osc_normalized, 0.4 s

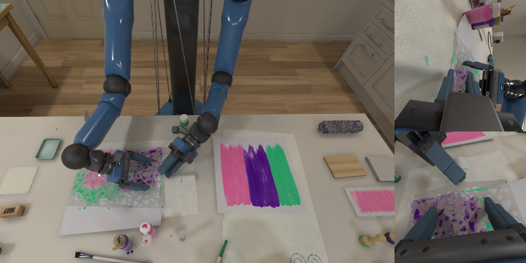R 618 -132 22, -2 77 -63, 100 3 0, 94. L 620 -63 39, 59 -67 -44, 1 -54 84, 26. Camera 918 9 687, -58 6 -81, 5 100 4

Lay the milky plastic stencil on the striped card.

[0.000, 0.000, 0.000, 0.000, 0.000, 0.000, -0.99, 0.003, -0.065, 0.007, -0.005, 0.001, 0.001, 0.58]
